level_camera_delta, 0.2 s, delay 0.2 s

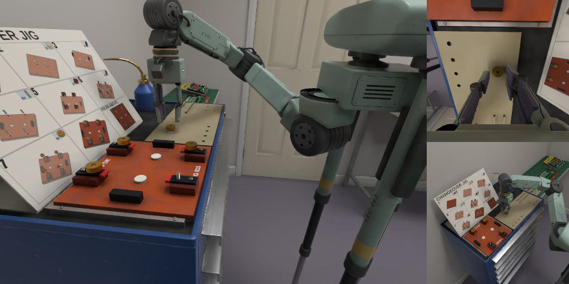R -116 202 598, 0 100 0, -99 0 10, 33. Base. Camera 260, 1 43 90, 100 -3 0

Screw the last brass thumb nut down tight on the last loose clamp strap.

R500519500500500500500 B500500500
